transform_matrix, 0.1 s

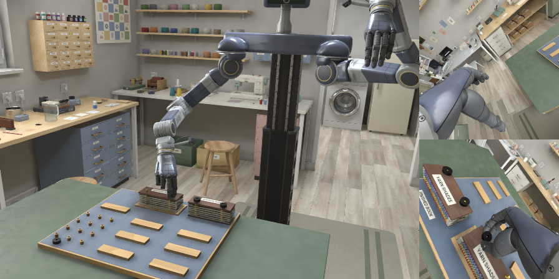R 520 -276 915, -1 0 -100, 86 51 -1, 18, tips 14 29 124, 24 61 125, 6 62 125, -10 40 61, -21 40 55. L 443 323 1412, 0 0 -100, -100 0 0, 96, tips 15 12 123, 21 -106 124, 4 -106 125, -13 -107 122, -28 -104 102. Base. Camera 1597 274 1482, -90 -34 -29, -36 93 3
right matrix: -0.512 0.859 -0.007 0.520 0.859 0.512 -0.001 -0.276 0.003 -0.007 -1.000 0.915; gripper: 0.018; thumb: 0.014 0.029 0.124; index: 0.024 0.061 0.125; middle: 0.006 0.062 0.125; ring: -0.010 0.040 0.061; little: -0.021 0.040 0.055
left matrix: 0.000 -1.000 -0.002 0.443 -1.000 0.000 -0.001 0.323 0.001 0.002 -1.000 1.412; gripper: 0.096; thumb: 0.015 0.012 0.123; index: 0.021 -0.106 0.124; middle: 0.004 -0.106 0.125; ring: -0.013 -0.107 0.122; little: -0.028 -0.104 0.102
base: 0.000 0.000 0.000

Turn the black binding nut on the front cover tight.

right matrix: -0.163 0.987 -0.007 0.520 0.987 0.163 0.001 -0.274 0.002 -0.007 -1.000 0.914; gripper: 0.002; thumb: 0.016 0.040 0.121; index: 0.023 0.055 0.124; middle: 0.006 0.057 0.123; ring: -0.010 0.041 0.058; little: -0.021 0.040 0.053
